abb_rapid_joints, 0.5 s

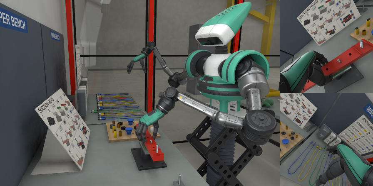R joints 13 58 40 114 67 -108 2, 377 -480 304, 0 -1 -100, 100 0 0, 96, tips 15 -12 123, 21 106 124, 4 106 125, -13 107 122, -28 104 102. L joints 33 50 -39 124 32 -81 50, 467 178 85, 0 -2 -100, -100 1 0, 35, tips 15 -21 124, 21 -71 126, 4 -71 125, -12 -72 122, -28 -67 109. Torso joints 311. Base. Camera 687 1006 463, -21 -96 -20, -98 22 1
T_ROB_R: MoveAbsJ [13.2,58.2,39.9,113.9,66.7,-107.9,1.7], vmax, fine, tool0;
T_ROB_R: g_MoveTo 96.0;
T_ROB_R: Set_thumb [15.0,-12.0,123.1];
T_ROB_R: Set_index [21.1,105.7,124.2];
T_ROB_R: Set_middle [4.0,106.3,125.3];
T_ROB_R: Set_ring [-12.5,106.7,121.6];
T_ROB_R: Set_little [-28.1,104.4,102.2];
T_ROB_L: MoveAbsJ [32.9,50.4,-38.8,123.5,32.0,-81.3,50.0], vmax, fine, tool0;
T_ROB_L: g_MoveTo 34.9;
T_ROB_L: Set_thumb [14.9,-21.1,124.5];
T_ROB_L: Set_index [21.2,-70.7,125.5];
T_ROB_L: Set_middle [4.1,-71.2,125.3];
T_ROB_L: Set_ring [-12.2,-71.7,121.8];
T_ROB_L: Set_little [-28.0,-67.1,109.2];
Set_torso [310.6];
Set_base [0.0,0.0,0.0];

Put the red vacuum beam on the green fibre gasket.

T_ROB_R: MoveAbsJ [13.2,58.1,40.0,113.9,66.7,-107.9,1.6], vmax, fine, tool0;
T_ROB_R: Set_thumb [14.9,-12.0,123.1];
T_ROB_L: MoveAbsJ [32.4,50.2,-39.1,123.2,31.3,-80.7,50.1], vmax, fine, tool0;
T_ROB_L: g_MoveTo 20.0;
T_ROB_L: Set_thumb [15.7,-42.1,119.4];
T_ROB_L: Set_index [20.8,-58.5,122.4];
T_ROB_L: Set_middle [4.3,-64.5,123.2];
T_ROB_L: Set_ring [-11.8,-69.0,120.8];
T_ROB_L: Set_little [-27.9,-66.9,109.2];
